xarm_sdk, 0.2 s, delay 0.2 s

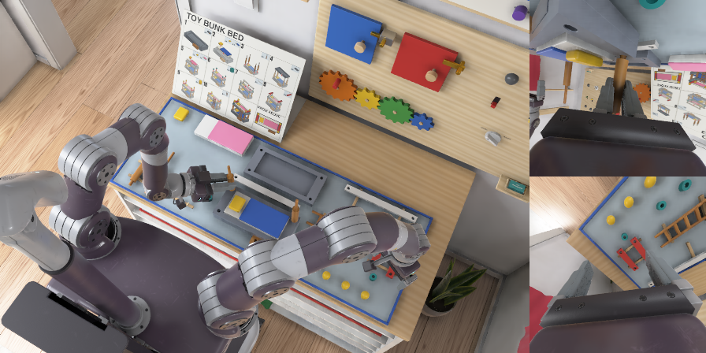R 366 -485 869, 0 0 -100, 50 87 0, 94. L 409 25 803, 64 -64 -43, 71 71 0, 19. Base. Camera -105 -379 2188, 38 21 -90, 47 -88 -1
right.set_servo_cartesian([366.0, -484.6, 868.6, 180.0, -0.2, 150.1])
right.set_gripper_position(850)
left.set_servo_cartesian([409.0, 25.1, 803.1, -179.6, 64.7, 135.5])
left.set_gripper_position(169)
base.move(0.0, 0.0, 0.0)

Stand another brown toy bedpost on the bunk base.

right.set_servo_cartesian([366.1, -484.7, 868.6, 180.0, -0.2, 150.1])
left.set_servo_cartesian([408.6, 25.3, 796.1, -179.1, 64.6, 136.0])
left.set_gripper_position(79)
